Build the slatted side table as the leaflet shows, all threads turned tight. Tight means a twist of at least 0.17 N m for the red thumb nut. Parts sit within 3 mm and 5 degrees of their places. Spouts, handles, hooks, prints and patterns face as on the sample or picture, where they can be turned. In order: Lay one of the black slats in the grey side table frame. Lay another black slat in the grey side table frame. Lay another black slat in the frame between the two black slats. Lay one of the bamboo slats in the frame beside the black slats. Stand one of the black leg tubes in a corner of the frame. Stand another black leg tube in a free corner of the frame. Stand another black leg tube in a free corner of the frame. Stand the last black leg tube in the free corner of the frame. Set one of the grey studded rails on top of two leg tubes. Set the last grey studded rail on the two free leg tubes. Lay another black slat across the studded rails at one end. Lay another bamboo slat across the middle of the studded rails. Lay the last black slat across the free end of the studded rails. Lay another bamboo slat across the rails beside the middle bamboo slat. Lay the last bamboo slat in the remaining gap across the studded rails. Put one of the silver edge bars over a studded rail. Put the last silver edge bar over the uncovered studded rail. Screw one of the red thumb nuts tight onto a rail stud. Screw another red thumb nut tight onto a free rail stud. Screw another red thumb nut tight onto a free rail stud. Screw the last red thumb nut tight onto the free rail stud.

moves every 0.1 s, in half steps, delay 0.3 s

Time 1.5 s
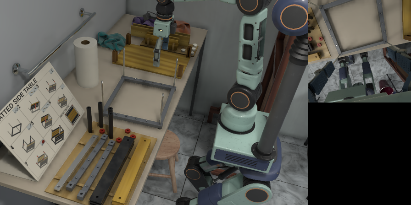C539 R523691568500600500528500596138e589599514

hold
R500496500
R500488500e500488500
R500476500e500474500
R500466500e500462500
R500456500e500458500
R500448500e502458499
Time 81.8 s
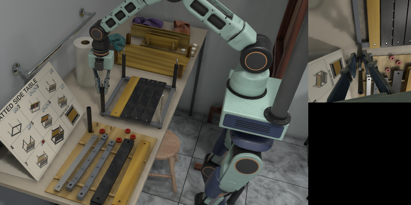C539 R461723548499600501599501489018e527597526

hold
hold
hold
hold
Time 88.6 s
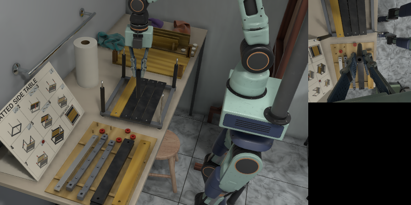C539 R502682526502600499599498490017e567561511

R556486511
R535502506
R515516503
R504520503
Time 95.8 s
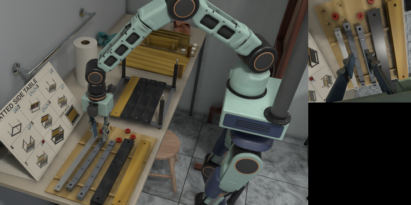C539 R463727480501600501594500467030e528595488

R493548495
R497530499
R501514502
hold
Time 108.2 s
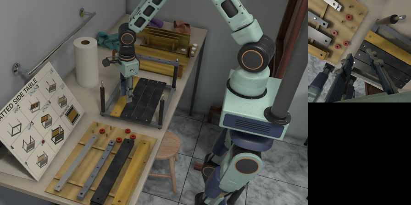C539 R487719532500600500449500586039e544581535

R470516405500470500500
R470516401500472500500
R469516399498472501500
R469516403498470501500
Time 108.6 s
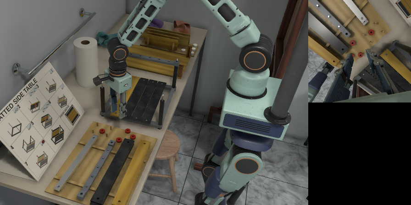C539 R480723510500600500431500572039e536585526

R469516403500470500500
R469516403500472500500
R469518403499472503500
R473520415499474503500
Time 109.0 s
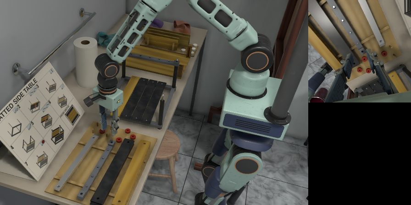C539 R472726488500600500416500555039e528592516

R477524426498478501500
R483540452498486501500
R492552477500494500500e480544488
R498544492
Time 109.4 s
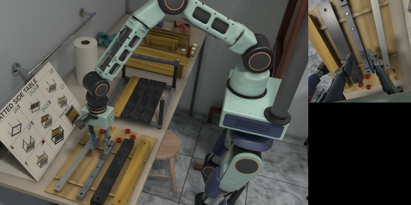C539 R466730468500600501407500536039e522601505

R500528500
R499514503499500503500
hold
hold
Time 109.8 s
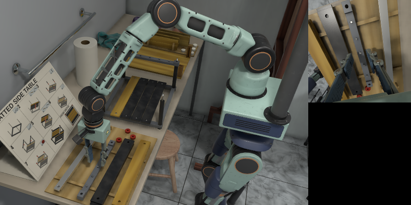C539 R464740463501600501405501532039e517611501

hold
R499508498
R499518498
R499532498
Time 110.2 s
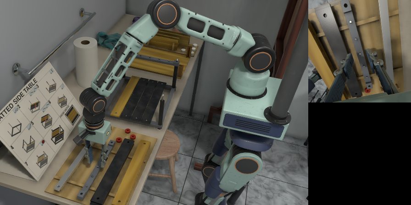C539 R464741463500600500405500532039e517611501

R500538500
R500532500
R500520500
R500510500
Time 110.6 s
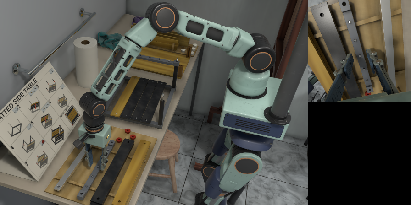C539 R464746463500600500405500532039e516614500

hold
hold
hold
R500500500500500500475
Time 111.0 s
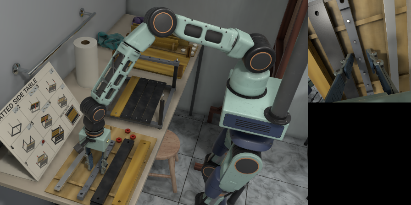C539 R464750463500600500405500532039e515618499

hold
hold
hold
hold
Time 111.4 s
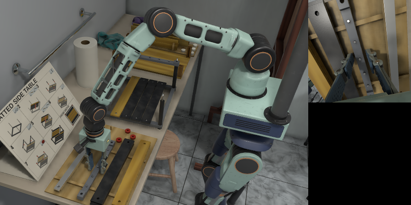C539 R464750463500600500405500532032e515618499

hold
hold
R500500500500500500490
hold
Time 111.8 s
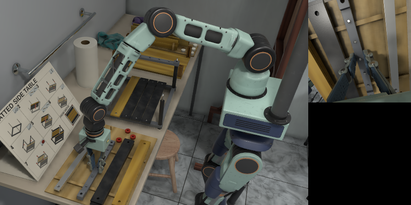C539 R464750463500600500405500532021e515618499

hold
hold
hold
R500490500
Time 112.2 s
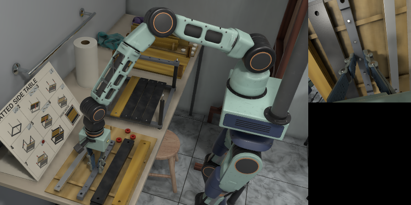C539 R464750463500600500405500532021e515618499

R500478500
R500456500
R502436504500502500500
R505420513500506500500
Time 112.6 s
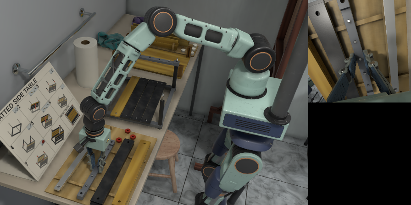C539 R464749463500600500405500532021e515617499

R509414525500514500500
R515422542499524498500
R519440553499530498500
R520458559499532498500
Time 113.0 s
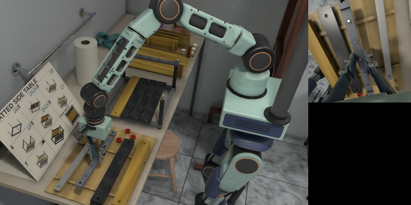C539 R465734465499600500406499535021e519607501

R521470561500534500500
R521474561500536500500
R521472561500536500500
R521472561499534498500
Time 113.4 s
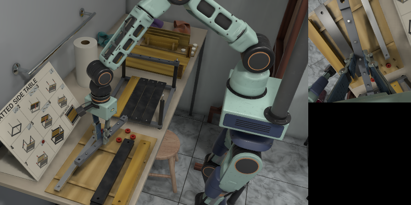C539 R469722477499600499417500556021e526594508

R520472559499534498500
R521472561500534500500
R523474560500534500500
R523472560499534498500
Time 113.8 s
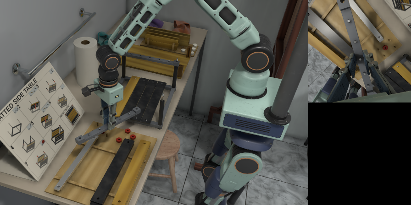C539 R474716490499600499435500576021e533586514

R521472561499534498500
R521472561500534500500
R522472563500536500500
R521472561499536498500
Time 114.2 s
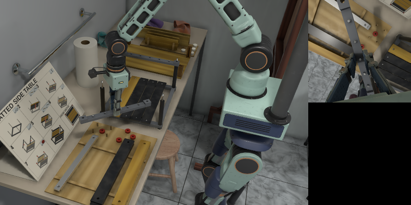C539 R479710503498600498457501590021e540579519

R520474559499534498500
R520474559499534498500
R523472560499534498500
R522472563500534500500
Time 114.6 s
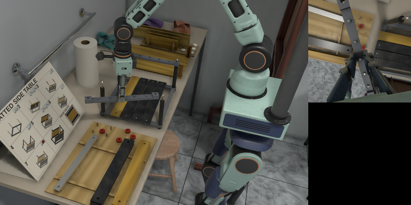C539 R484704517498600498484502599021e548573522

R519474558500534500500
R517480550499528498500
R515492540499522498500
R508512528500516500500
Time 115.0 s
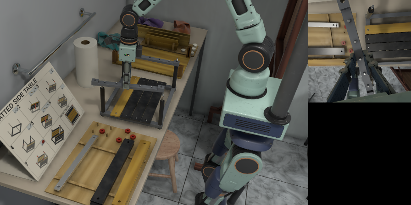C539 R489698531497600498510503599021e555569525

R505532518500510500500
R504534507e486514516
R501524502
R500510500
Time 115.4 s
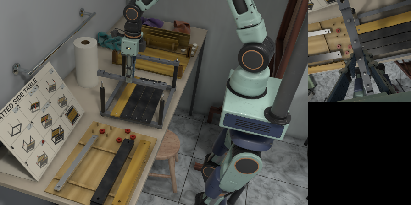C539 R491697538497600497525503597021e557568527

hold
hold
R502504499
R501510497
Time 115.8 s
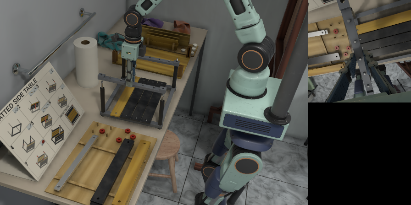C539 R492703539497600497527503596021e555571529

R499512498500502500500
R500510500
R501508502
R500510500
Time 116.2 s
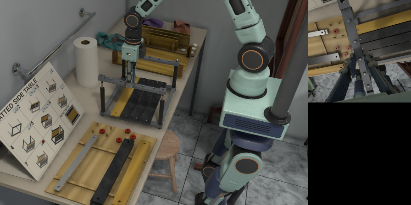C539 R492705539497600497527503596021e554571529

R500510500
R500512500
R500512500
R500512500
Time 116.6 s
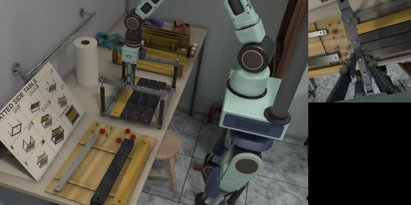C539 R492707539497600497527503596021e553572530

hold
hold
hold
R500504500502500499500
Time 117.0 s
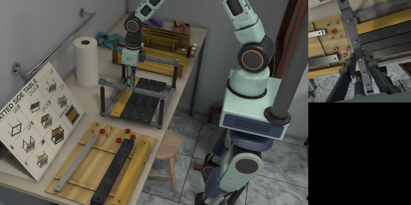C539 R492710539497600497527503596021e551573530

R498512501504500498500
R497518499503500496500
R497518499503500496500
R497516499
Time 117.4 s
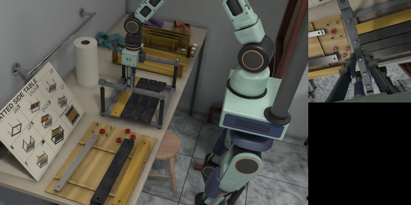C539 R492710539498600498527502596021e551574530

R497510499
hold
hold
hold
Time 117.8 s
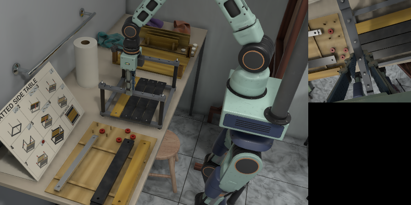C539 R492714539500600500527500596021e547576529

R498500501500500500510
hold
hold
hold
